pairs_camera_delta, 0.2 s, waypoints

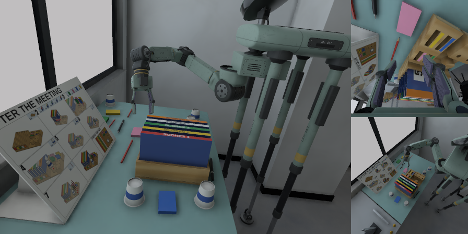R -141 -29 887, 5 100 -7, 93 -2 36, 61. Base. Camera 1269, 10 -91 -41

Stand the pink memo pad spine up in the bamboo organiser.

position x=-26 y=+18 z=+72 rotation rx=+0.3 ry=+17.2 rz=+6.3 grip=+4 | base forward=+0 left=+0 turn_left=+0.0
